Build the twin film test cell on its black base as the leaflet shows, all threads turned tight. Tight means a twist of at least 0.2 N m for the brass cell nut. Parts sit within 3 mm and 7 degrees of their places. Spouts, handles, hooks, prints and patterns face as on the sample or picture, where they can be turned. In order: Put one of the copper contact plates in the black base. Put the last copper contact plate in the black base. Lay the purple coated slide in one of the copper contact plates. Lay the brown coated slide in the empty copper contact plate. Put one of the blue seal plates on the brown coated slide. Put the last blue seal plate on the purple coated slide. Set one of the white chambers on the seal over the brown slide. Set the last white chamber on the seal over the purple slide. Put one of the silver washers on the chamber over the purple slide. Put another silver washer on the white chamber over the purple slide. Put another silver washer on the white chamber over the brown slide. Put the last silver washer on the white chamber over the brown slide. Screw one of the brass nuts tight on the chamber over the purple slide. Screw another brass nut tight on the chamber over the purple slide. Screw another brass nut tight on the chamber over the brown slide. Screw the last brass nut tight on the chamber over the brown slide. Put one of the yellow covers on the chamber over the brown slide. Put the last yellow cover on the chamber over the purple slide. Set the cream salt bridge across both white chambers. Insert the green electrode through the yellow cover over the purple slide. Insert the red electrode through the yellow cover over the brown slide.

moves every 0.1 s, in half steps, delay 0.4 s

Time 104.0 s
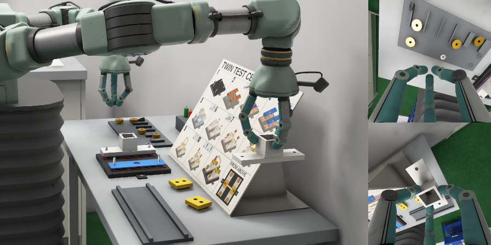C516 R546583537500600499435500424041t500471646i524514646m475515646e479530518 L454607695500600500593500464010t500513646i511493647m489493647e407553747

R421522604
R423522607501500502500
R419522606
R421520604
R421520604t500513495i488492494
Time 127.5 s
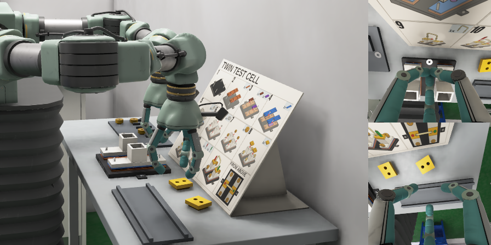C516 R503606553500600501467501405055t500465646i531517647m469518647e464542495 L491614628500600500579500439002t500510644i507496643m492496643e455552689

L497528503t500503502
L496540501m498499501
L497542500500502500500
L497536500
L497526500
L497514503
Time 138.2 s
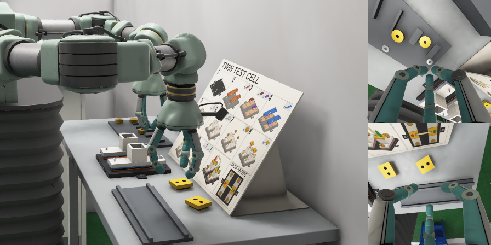C516 R503606553500600501467501405055t500465646i531517647m469518647e464542494 L482615663500600499600500497010t500513647i511493646m488493647e439556720

L497528503
L497514503
hold
hold
hold
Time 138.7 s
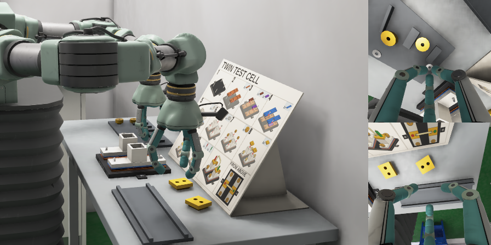C516 R503607553500600501467501405055t500465646i531517647m469518647e464542494 L482623663500600500600500494010t500513647i511493646m488493647e440561719

L497498500
L497502500
L497504500
L498506501
L498498501
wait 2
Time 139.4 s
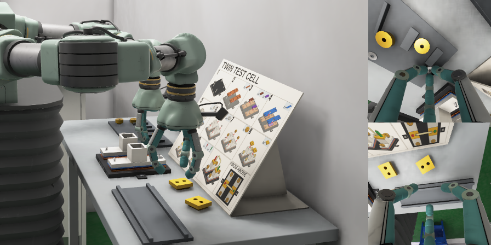C516 R503606553500600501467501405055t500465646i531517647m469518647e464542494 L482626663500600500600500494010t500513647i511493646m488493647e439563719

hold
hold
hold
L496498501
hold
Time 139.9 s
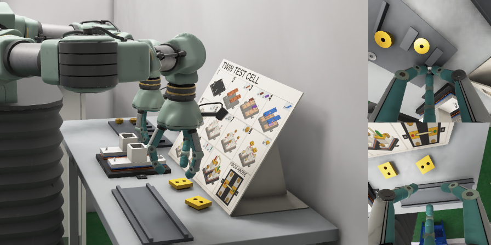C516 R503607553500600501467501405055t500465646i531517647m469518647e464542494 L482626663500600500600500494010t500513647i511493646m489493647e439563719

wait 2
Lt500495500i496502500m504502500
hold
Lt500495500i496503500m505503500
Lt500495500i496503500m505503500
Lt500499499i499501499m501501499
L497500503t500496498i495503497m505503497
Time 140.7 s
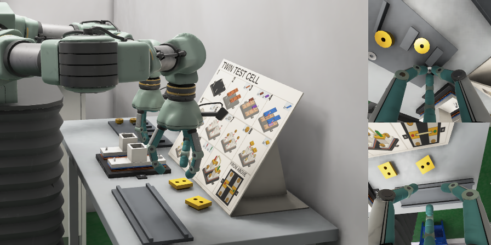C516 R503606553500600501467501405055t500465646i531517647m469518647e464542494 L482626663500600500600500494009t500512647i511493646m489494647e439563719

Lt500495497i494504496m506504496
hold
hold
L498492501
L498480501
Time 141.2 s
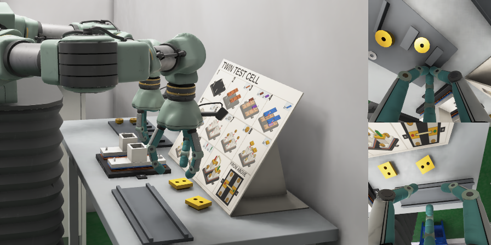C516 R503606553500600501467501405055t500465646i531517647m469518647e464542494 L482626663500600500600500494003t500509647i508495647m492495647e439563719

L497462500
L495446494500502500500
L489430475500504500500
L481426450500506500500
L474436423500510500500
L465454401500512500500
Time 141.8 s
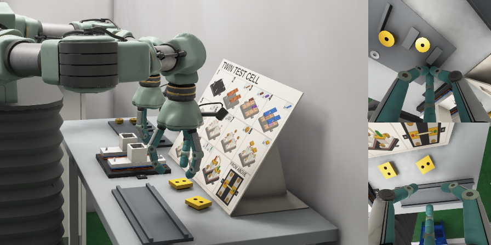C516 R503607553500600500467500405055t500465646i531517647m469518647e464542494 L482623663500600500600500494003t500509647i508495647m491495647e440561720

L461468389500514500500
L460474385500514500500
L460476385500514500500
L460476385500514500500
L460478385500514500500
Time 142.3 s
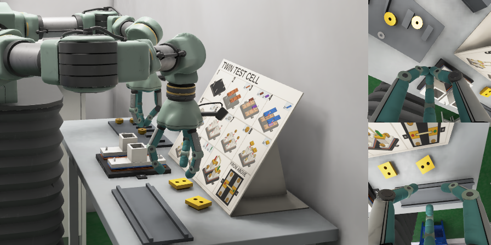C516 R503606553500600501467501405055t500465646i531517647m469518647e464542494 L477609650500600500599500488003t500509647i508495647m491495647e445552712

L461484389498512501500e529504402
L465510404497510500500
L473536425497510500500
L484548456
L492544481
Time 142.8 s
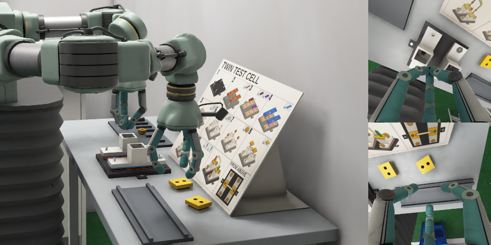C516 R503606553500600501467500405055t500465646i531517647m469518647e464542495 L469603623500600501597500477002t500509647i508495647m491495647e455548691

L495528497
hold
hold
hold
hold
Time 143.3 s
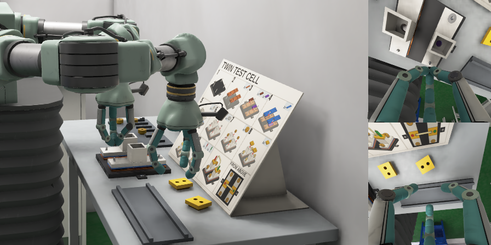C516 R503607553500600501467501405055t500465646i531517647m469518647e464542495 L464610607500600500596500471002t500509647i508495647m491495647e458555677

L498502501
L498506501
L498510501
L498512501
L498512501
L497510503
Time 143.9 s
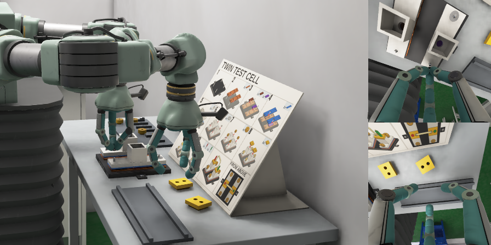C516 R503606553500600501467501405055t500465646i531517647m469518647e464542495 L463612607500600500596500471002t500509647i508495647m491495647e458556677

L497510503
L496508501
L497508500
L497508500
L498506501
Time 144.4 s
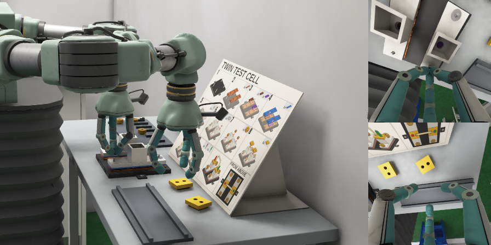C516 R503606553500600501467501405055t500465646i531517647m469518647e464542495 L464615607500600500596500471002t500509647i508495647m491495647e458558677

hold
hold
hold
Lt500496498i495503497m506503497
Lt500500499i499501498m502501498
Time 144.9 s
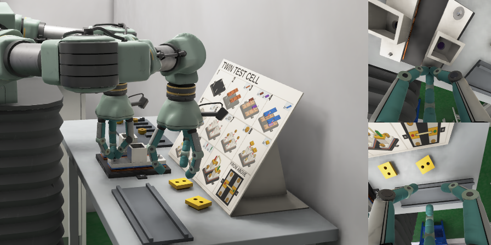C516 R503606553500600501467501405055t500465646i531517647m469518647e464542495 L464618607500600500596500471002t500509647i508495647m491495647e458560677

Lt500505499i503499499m498498499
Lt500506500i505498500m496497499
Lt500506501i506497501m495497500
Li504498501
Lt500501500m498499500
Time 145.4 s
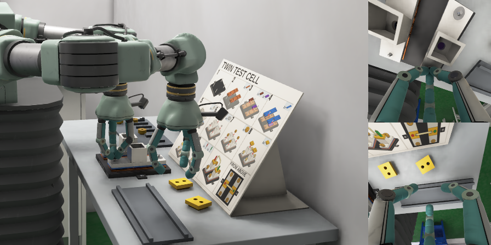C516 R503606553500600501467501405055t500465646i531517647m469518647e464542495 L464618607500600500596500471003t500509647i508495646m491495647e458560677

hold
L496494501
L496490501
L497480500
L498470501
L498464501
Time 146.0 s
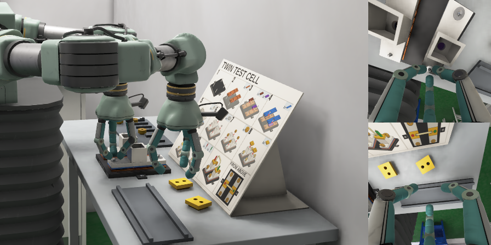C516 R503606553500600501467501405055t500465646i531517647m469518647e464542495 L464618607500600500596500471014t500515647i513492647m487492646e458560677

L498466501
L496476501
L496486501
hold
hold
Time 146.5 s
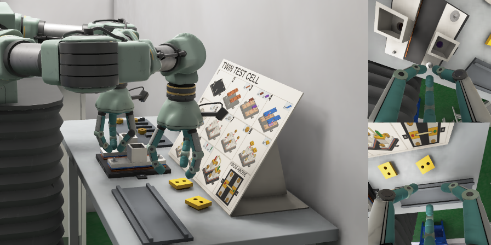C516 R503606553500600501467501405055t500465646i531517647m469518647e464542495 L464612607500600500596500471014t500515647i513492647m487492646e458556677

hold
L490498516t500499500i498501499m501501500
L480500532t500495498i493504497m506503498
L467500560500498500500t500498499i497502499m502501499
L458502580t500495498i493504497m506504497e481516576
L456502600500498500500t500502501i502499501m499499501
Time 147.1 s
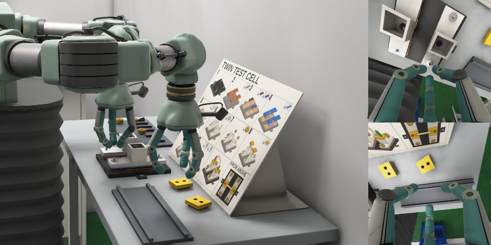C516 R503606553500600501467501405055t500465646i531517647m469518647e464542495 L463611607500600500596500471014t500515647i513492647m487492646e458555677

L460504610500498500500
L465506616i504498502
L473504617501498502500
L483504619
L493504619500498500500
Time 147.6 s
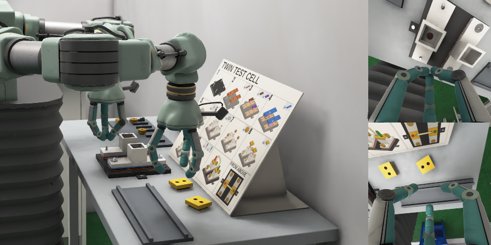C516 R503606553500600501467501405055t500465646i531517647m469518647e464541495 L456611624500600500596500472005t500511646i508495645m491495645e455557691

L503504618500498500500
L512502619
L520502617503498500500
L528502616
L531502608502498499500
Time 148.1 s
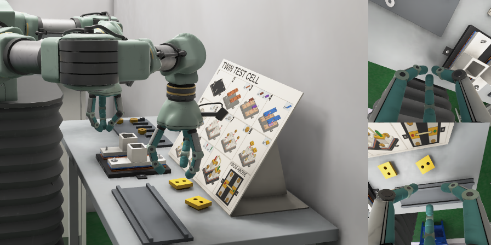C516 R503607553500600501467501405055t500465646i531517647m469518647e464541494 L452613654500600500596500473010t500513646i511494646m489493646e437556723

L532502599
L525502576
L518500553500498500500
L509498526
L502498512
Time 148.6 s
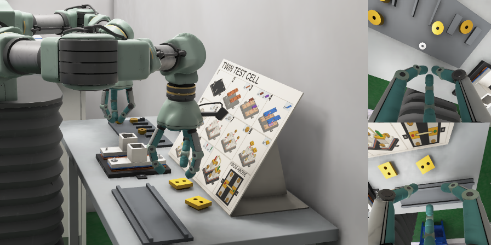C516 R503606553500600501467501405055t500465646i531517647m469518647e464541494 L458614678500600500597500475010t500513646i511494646m489493646e423553736

hold
hold
hold
Re503508503 L499512498500504500500
L502528499500506500500
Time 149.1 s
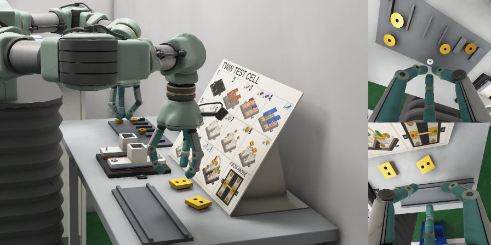C516 R503606553500600501467501405055t500465646i531517647m469518647e464541494 L462614687500600500597500475010t500513646i511494646m489493646e417552741

L500542500500506500500
L500542500
L497538500
L497528500
L498516501
hold
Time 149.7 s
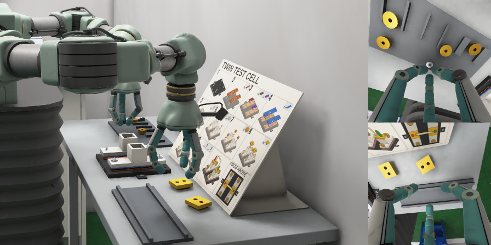C516 R503606553500600501467501405055t500465646i531517647m469518647e463542494 L462621687500600500596500472010t500513646i511494646m489493646e417557741

hold
hold
hold
L497500500
L497502500
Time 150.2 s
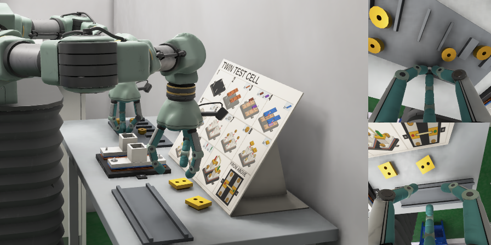C516 R503606553500600501467501405055t500465646i531517647m469518647e464542494 L462625687500600500596500472010t500513646i511494646m489493646e418559740

L497506500
L496506501
L497498500
hold
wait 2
Lt500500501
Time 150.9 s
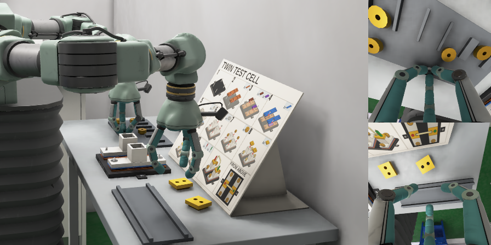C516 R503606553500600501467501405055t500465646i531517647m469518647e464542494 L462626686500600500596500472010t500513646i511494646m489493646e418560740

hold
L497498503
hold
L495500504499502498500
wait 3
Lt500495499i497502500m503502500
Lt500494499i496502500
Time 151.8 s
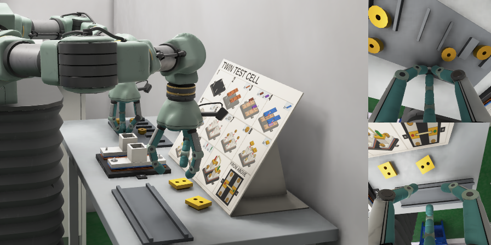C516 R503606553500600501467501405055t500465646i531517647m469518647e464542494 L462626686500600500596500472010t500513647i512494646m489493646e417559740

Li496502500m503502500
Lt500495500i495502500m504502500
Lt500496500i495502500m499500500
Lt500501500i495503500
Lt500497498i496502497m504503498
Lt500495497i493504496m507504497
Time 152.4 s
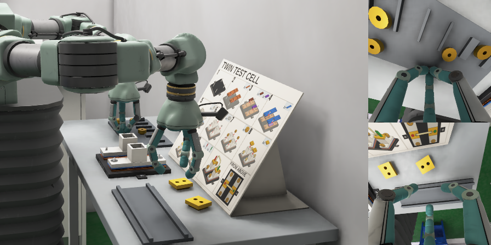C516 R503606553500600501467501405055t500465646i531517647m469518647e464542494 L462626687501600500596499471003t500508646i509495647m491495646e417560741

Li494503495m507504497
hold
hold
L497492500
L497482500
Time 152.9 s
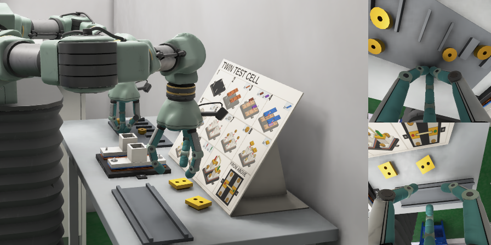C516 R503606553500600501467501405055t500465646i531517647m469518647e464542494 L462626687501600500596499471003t500508647i508496647m491495647e417559741

L500464497
L502452490500498500500
L514446461500496500500
L527450433500492500500
L540458408500490500500
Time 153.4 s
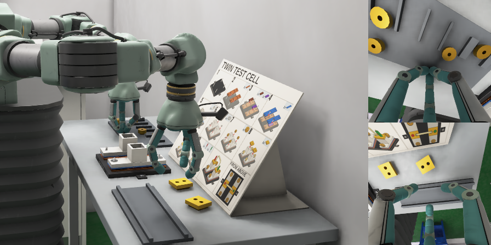C516 R503606553500600500467500405055t500465646i531517647m469518647e464542494 L462625687500600500596500471003t500508647i508495647m491495647e417559741

L545466396500488500500
L546470390500488500500
L546472390500488500500
L544474391500488500500
L546476393499488498500
